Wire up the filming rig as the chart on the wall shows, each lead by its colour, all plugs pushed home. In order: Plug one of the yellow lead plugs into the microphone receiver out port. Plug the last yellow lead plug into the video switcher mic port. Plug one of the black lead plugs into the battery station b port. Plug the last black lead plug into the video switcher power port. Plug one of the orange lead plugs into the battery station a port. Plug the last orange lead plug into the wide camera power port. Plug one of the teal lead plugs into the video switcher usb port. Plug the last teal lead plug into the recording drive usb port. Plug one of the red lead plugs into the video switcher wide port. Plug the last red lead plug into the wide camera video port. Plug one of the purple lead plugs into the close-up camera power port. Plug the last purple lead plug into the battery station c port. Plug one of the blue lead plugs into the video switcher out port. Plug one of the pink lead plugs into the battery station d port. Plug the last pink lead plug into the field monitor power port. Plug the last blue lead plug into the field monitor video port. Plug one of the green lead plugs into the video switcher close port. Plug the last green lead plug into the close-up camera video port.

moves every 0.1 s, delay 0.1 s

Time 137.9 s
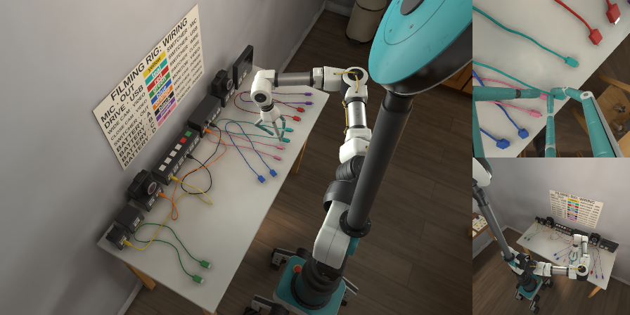C558 R551825481534593486586463465015t500471667i506501699m494501699e614744491

R447484442500531500500e460492501
R445489437500525500500e454492499
R443493435500520500500e451492497
R443496434499517501500e445492494
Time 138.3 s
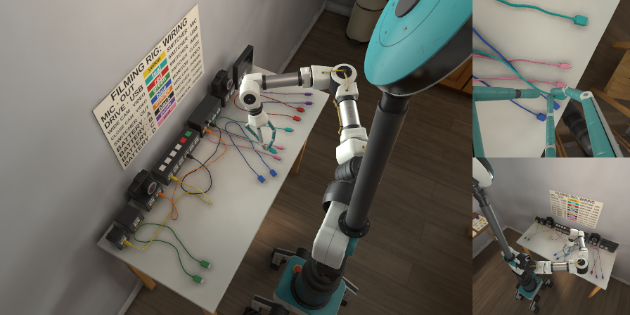C558 R537820465529593477571462441015t500471667i506501699m494501699e603742491

R443498434499516501500
R443498435499516501500
R443497435500515501500
R444496435500514501500
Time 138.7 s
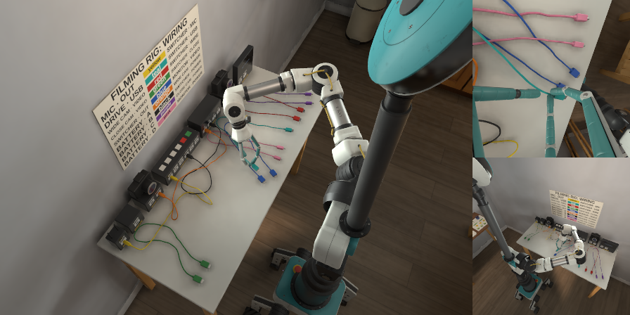C558 R515819442524593471558462427014t500471667i506500699m494501699e580739487

R446497436500511501500e442497479
R453497442499502501500e444495476
R462497448499490501500e445497473
R474496459499473501500
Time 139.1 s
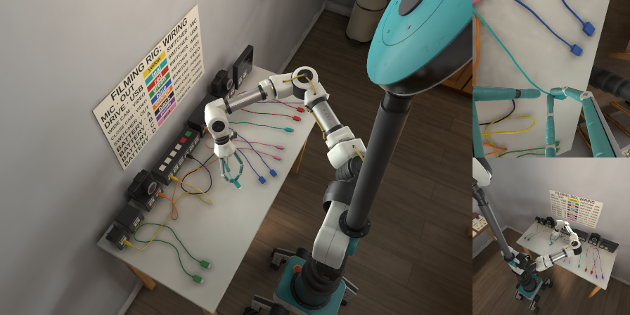C558 R498819422521593469551462423014t500471667i506500699m494501699e561737480

R486496467500459500500
R497497475500446501500
R504497480500439501500
R510498484500435501500e466494471
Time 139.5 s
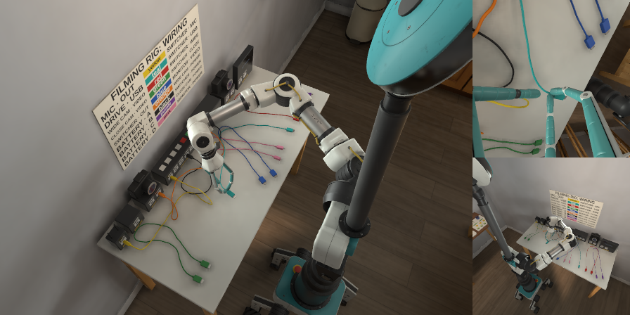C558 R494818413532593481580463453014t500471667i506500699m494501699e546737470

R513498487500433500500e471492473
R515499490501432500500e478489477
R516498492501432500500e485488482
R517498496501432500500e492487488
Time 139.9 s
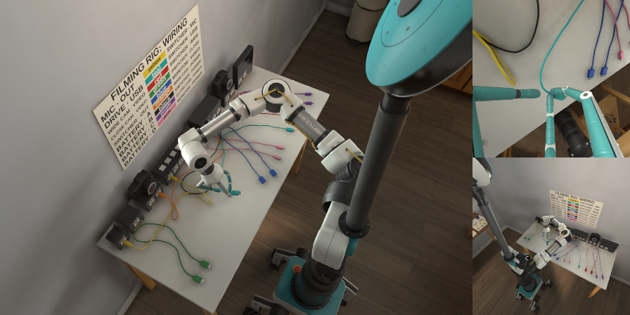C558 R498818411536593507591463519015t500471667i506501699m494501699e538733462

R517498499500433499500e498488494
R514499503500433499500e504488500
R508499506500433499500e509489505
R495500510500432500500e513490509
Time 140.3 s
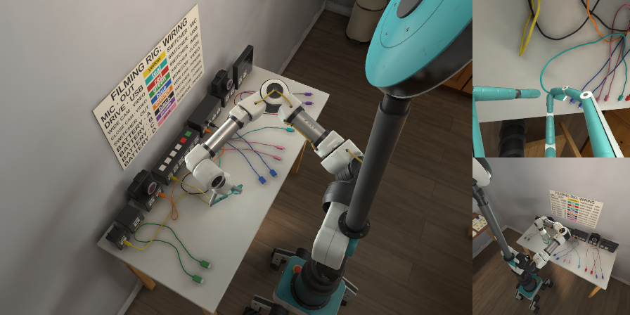C558 R502818413522593530554463576014t500471667i506501699m494500699e538729461

R480499514500432500500e516492512
R462500519500432500500e519497516
R446501523501433500500e521501519
R436501526501434500500
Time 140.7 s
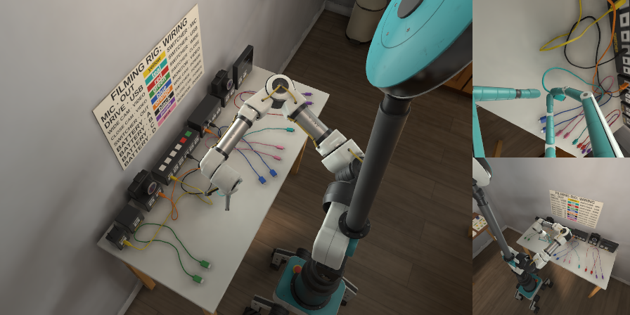C558 R494819418495593536488463592014t500471667i506501699m494500699e543727465

R432502527501436500500
R434504527501442500500
R439507526500451501500
R451509522500465501500
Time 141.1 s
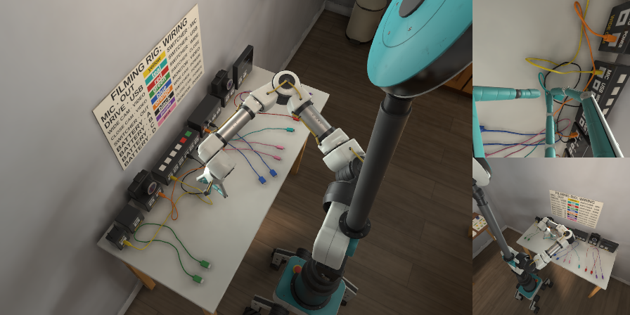C558 R471820426474593525432464564014t500471667i506501699m494499699e549731471

R462511518500478501500i494501497m505504498
R475510512501488501500i491502496m507507497
R484508507i488502494m510508496
Ri493499497m513506496
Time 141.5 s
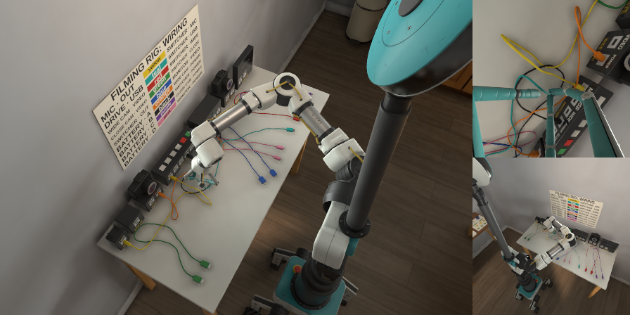C558 R459823431468593518419464546016t500471667i506504699m494502698e550736472

R496501500i496496499m516502496
Ri495494499m517498496
Rm503492499
Ri498502500m495492501
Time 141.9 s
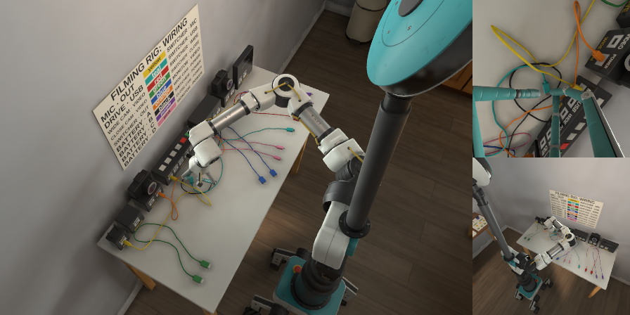C558 R457824432467593518418463544017t500471667i504498698m506510696e549737472

Rm493493501
Ri509510502m486499502
hold
Ri506506502
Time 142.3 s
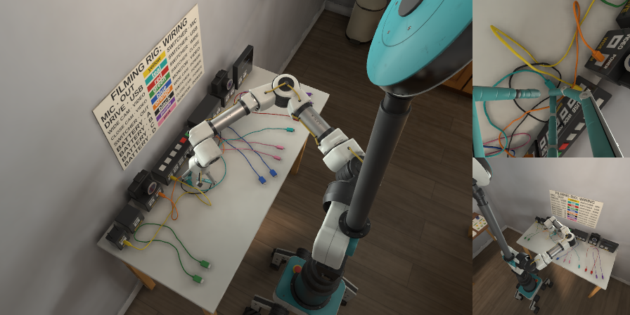C558 R457824432467593518418463544018t500471667i508504698m492505699e549737472

hold
hold
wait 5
R501499495500508500500
R502501490500516500500
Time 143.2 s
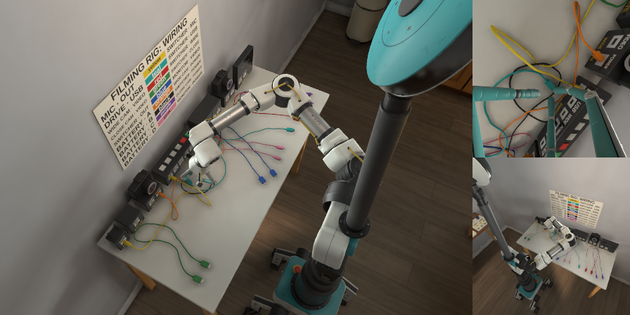C558 R457824432467593518418463544024t500471667i512506700m489506699e549737472

R503504483500526500500
R504508480500531500500
R503515483501526500500
R502520490501517500500
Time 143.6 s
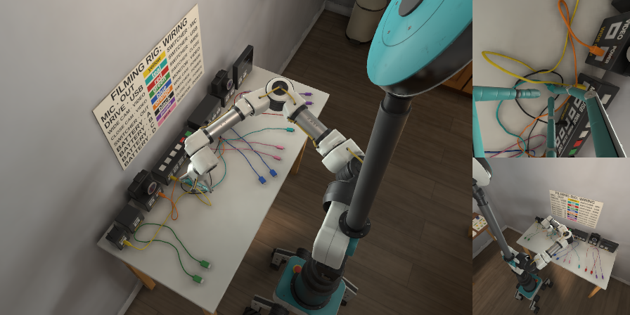C558 R458827427474593527435463567024t500471667i511506700m489506699e541737465

R501522496
R501519499500504501500
R500513500
R499508501
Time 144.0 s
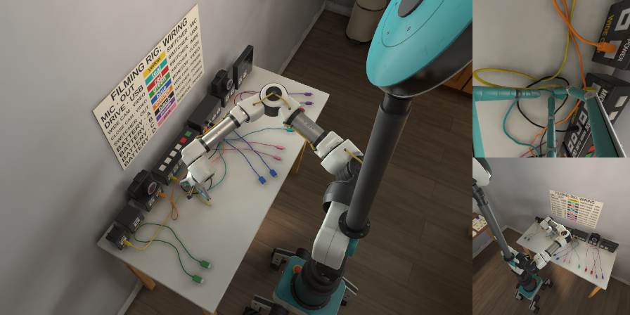C558 R458833427476593529441463571024t500471667i511507700m489506699e538740464

R499504501
R499501501
hold
hold
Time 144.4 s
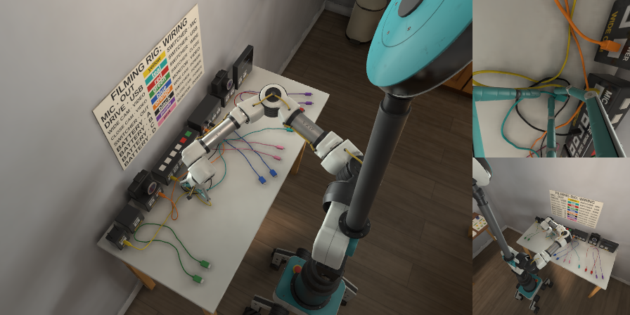C558 R458835427476593529441462571024t500471667i511506700m489506699e538741464

R500499499
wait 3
Ri492495498m508495499
hold
hold
Ri492497498m509497498
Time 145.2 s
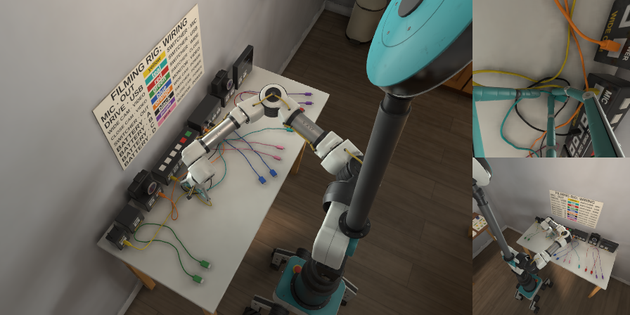C558 R458835428476593529441462571017t500471667i507503699m493503699e538741464

Ri488496497m512496496
Ri484496495m516495494
Ri481495493m519495492
Ri479495491m520495491
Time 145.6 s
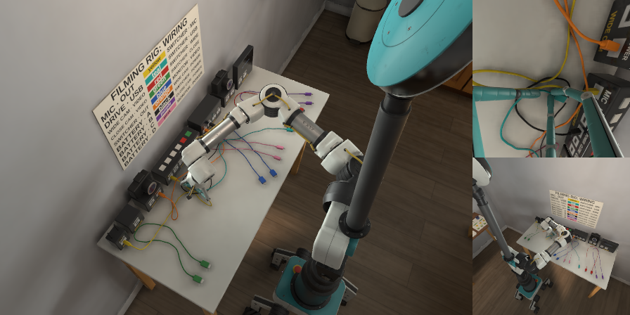C558 R458834427476593529441462571015t500471667i506502699m493502699e538741464

Ri478496491m522496491
hold
hold
hold
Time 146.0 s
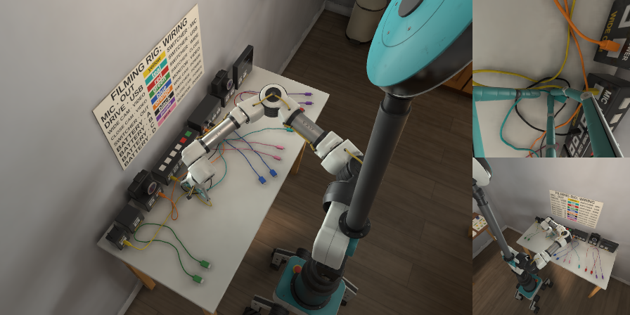C558 R458834427476593529441462571014t500471667i506502699m494502699e538741464

R500499499
R500497499
R500493499
R500487499
R501480499
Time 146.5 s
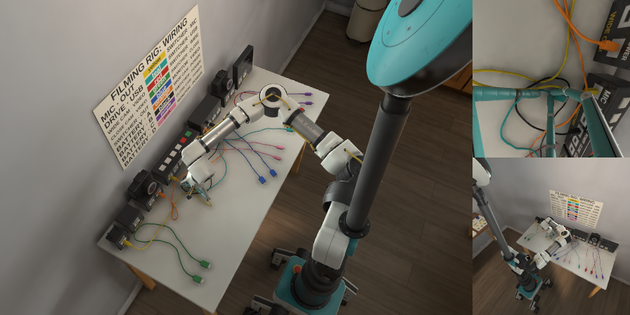C558 R458834427476593529441462571014t500471667i505501699m494502699e538740464

R501474499500499500500
R502470499500497500500
R505470500500490500500
R508472502500483500500
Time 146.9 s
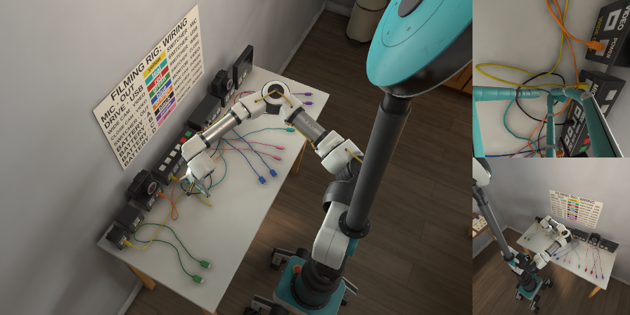C558 R458826427475593528440463570014t500471667i505501699m494502699e540737464

R510482505500476499500
R508491508500474499500
R502502509500477499500e521503517
R496507509500482500500e513506511
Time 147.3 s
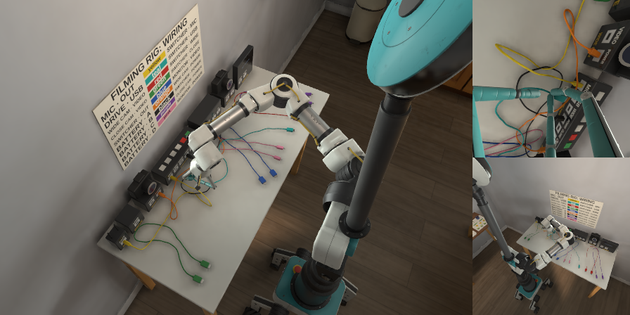C558 R460821429469593520422463551014t500471667i505501699m494502699e548735471

R492509507e505506505
R491507505e501509503
R494505502
hold
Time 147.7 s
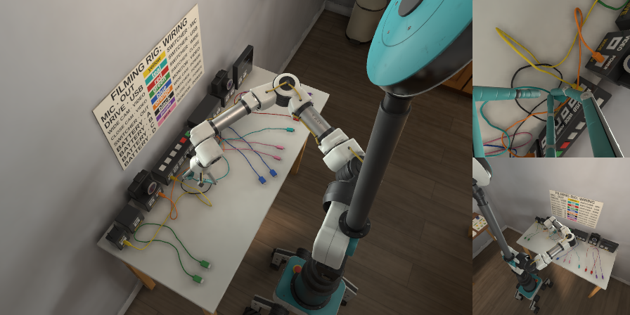C558 R457824431467593517418463544014t500471667i505501699m494501699e549737472

hold
hold
R497499502500499499500
R494500505499499498500
R491501507498499497500
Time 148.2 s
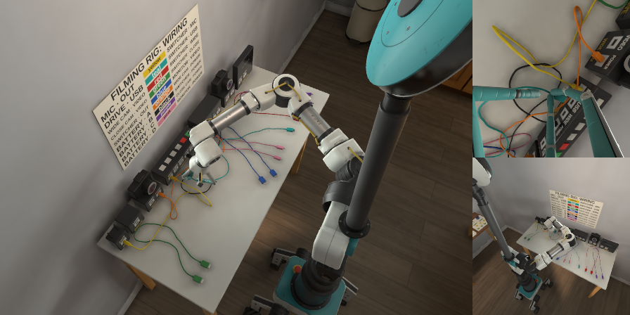C558 R457824432468593517418463543014t500471667i505501699m494501699e549737472

R490501508497500496500
R489501508497500496500
R489501508497500496500
R491501506
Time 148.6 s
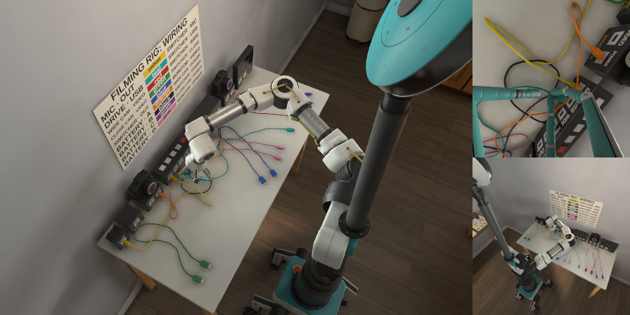C558 R454825434471595515416468544014t500471667i505501699m494501699e548739472

R494501505
R496501503
R497501502
R497500501
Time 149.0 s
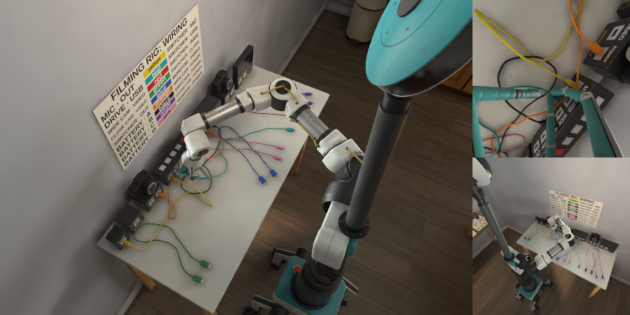C558 R451826436473596513415471545014t500471667i505501699m494501699e547740471

R497500501
hold
R498499500
R497498500
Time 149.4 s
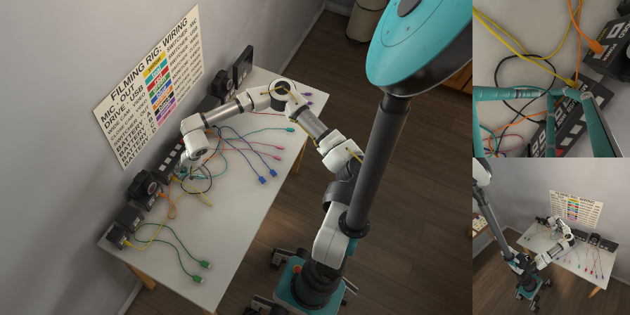C558 R451826437473596513415471545014t500471667i506501699m494501699e546741471

R497498501
hold
R498498500i496503499m504503499
Ri494505498m506505498
